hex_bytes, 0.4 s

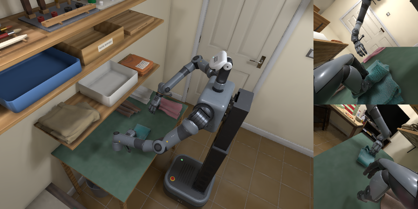R 73 1269 1188, -4 100 -4, -56 -5 -82, 50, tips 17 13 124, 27 80 125, 6 80 125, -16 80 121. L -87 1316 939, 28 84 47, -42 55 -73, 4, tips 17 -28 123, 24 -48 124, 6 -48 125, -13 -47 121. Base. Camera 1365, 5 71 70, 100 -7 0

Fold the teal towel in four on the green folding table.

80080080080080080079E8008008008008008008008008008008008007F58408446977E980FFFF800800800800800800800800800800800800800800800
